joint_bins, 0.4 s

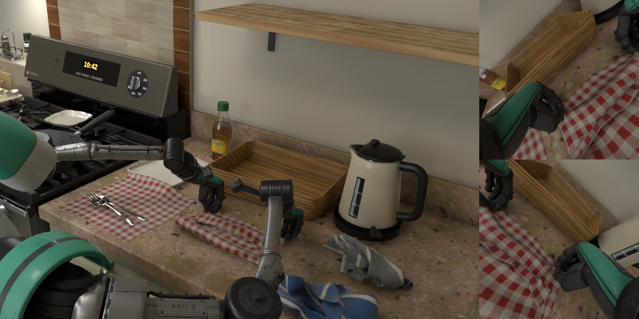R joints 80 50 -59 82 -114 65 -161, 663 -265 927, 1 6 -100, 98 18 2, 0, tips 17 47 118, 20 60 123, 4 63 123, -13 65 122, -28 67 109. L joints 102 8 -93 61 67 -60 50, 678 -55 926, 1 -5 -100, -98 19 -2, 0, tips 17 -47 118, 20 -58 123, 5 -61 123, -13 -62 122, -28 -64 110. Torso joints 201. Base. Camera -308 -752 1638, 77 48 -42, 54 -84 4

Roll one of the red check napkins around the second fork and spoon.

127 130 128 132 128 128 130 0 128 129 128 128 125 127 128 125 128 128 125 128 128 125 128 128 130 128 133 127 127 131 0 128 126 128 128 132 128 128 131 128 128 130 128 128 130 128 128 128 128 128
